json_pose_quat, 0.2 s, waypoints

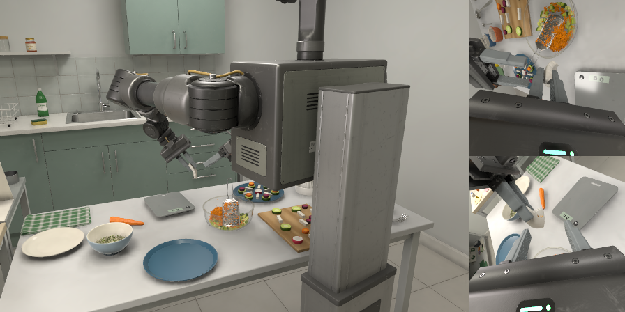R 593 -15 226, 36 75 -56, 76 -58 -29, 62. L 599 54 226, -23 -55 -80, 43 68 -60, 13. Base. Camera -588 644 665, 80 -53 -29, -55 -83 -1
{"right": {"position": [0.593, -0.015, 0.226], "rotation": [0.319, -0.818, -0.331, -0.347], "gripper": 0.062}, "left": {"position": [0.599, 0.054, 0.226], "rotation": [0.043, -0.248, -0.916, 0.314], "gripper": 0.013}, "base": [0.000, 0.000, 0.000]}

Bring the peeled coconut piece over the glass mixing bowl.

{"right": {"position": [0.594, -0.025, 0.219], "rotation": [0.307, -0.857, -0.285, -0.299]}, "left": {"position": [0.588, 0.046, 0.220], "rotation": [0.006, -0.313, -0.903, 0.294], "gripper": 0.000}, "base": [0.000, 0.000, -0.001]}
